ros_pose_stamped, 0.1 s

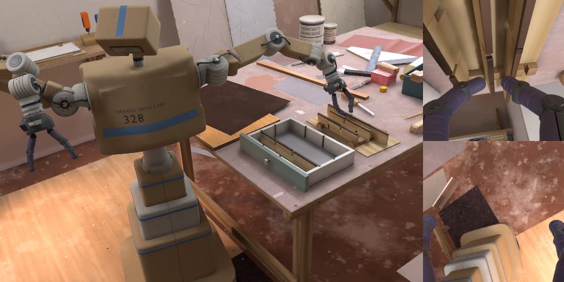R 305 -353 303, 42 10 -90, -31 -92 -25, 126, tips 0 -74 146, 0 74 147. L 98 832 102, 53 20 -83, -20 97 11, 17, tips 0 17 146, 0 -17 147. Base. Camera 1491 -167 981, -83 22 -52, 31 95 -8
right_pose: {position: {x: 0.3046, y: -0.3532, z: 0.3031}, orientation: {x: -0.957, y: 0.183, z: -0.203, w: 0.093}}
right_gripper: {position: 0.1261}
right_thumb: {thumb_x: 0.0000, thumb_y: -0.0744, thumb_z: 0.1461}
right_index: {index_x: 0.0000, index_y: 0.0736, index_z: 0.1467}
left_pose: {position: {x: 0.0978, y: 0.8320, z: 0.1024}, orientation: {x: -0.079, y: 0.953, z: 0.079, w: 0.283}}
left_gripper: {position: 0.0169}
left_thumb: {thumb_x: 0.0000, thumb_y: 0.0169, thumb_z: 0.1460}
left_index: {index_x: 0.0000, index_y: -0.0166, index_z: 0.1467}
base: {forward: 0.0000, left: 0.0000, turn_left: 0.000}

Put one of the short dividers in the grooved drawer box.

right_pose: {position: {x: 0.3046, y: -0.3532, z: 0.3031}, orientation: {x: -0.958, y: 0.183, z: -0.202, w: 0.093}}
left_pose: {position: {x: 0.0982, y: 0.8324, z: 0.1019}, orientation: {x: -0.079, y: 0.952, z: 0.080, w: 0.283}}
left_gripper: {position: 0.0170}
left_thumb: {thumb_x: 0.0000, thumb_y: 0.0167, thumb_z: 0.1456}
left_index: {index_x: 0.0000, index_y: -0.0170, index_z: 0.1465}
base: {forward: -0.0001, left: 0.0000, turn_left: 0.000}
